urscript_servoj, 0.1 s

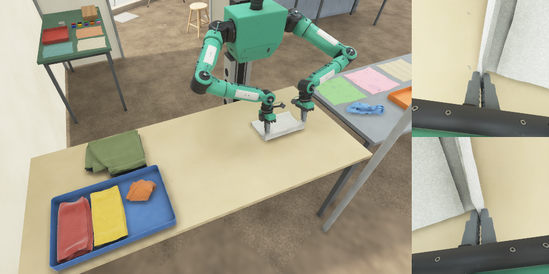R joints 77 35 -105 108 54 -69 -7, 562 -128 850, 30 0 -96, 96 1 30, 4. L joints 64 37 -90 110 49 -79 -12, 552 126 851, 30 0 -96, -96 -1 -30, 4. Torso joints 688. Base. Camera 1423 -798 1870, -66 23 -72, 34 94 -2
servoj([1.3509, 0.6164, -1.8367, 1.8881, 0.9467, -1.2081, -0.1298]) # right
rq_move(246) # right
servoj([1.1243, 0.6414, -1.5625, 1.9139, 0.8465, -1.3771, -0.2158]) # left
rq_move(246) # left
set_torso([0.688])
set_base([0.000, 0.000, 0.0000])

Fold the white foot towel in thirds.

servoj([1.3218, 0.6475, -1.8602, 2.0015, 0.7601, -1.2375, 0.0001]) # right
rq_move(255) # right
servoj([1.0909, 0.6642, -1.5934, 2.0197, 0.6815, -1.3961, -0.1111]) # left
rq_move(255) # left
set_base([0.000, 0.000, 0.0001])
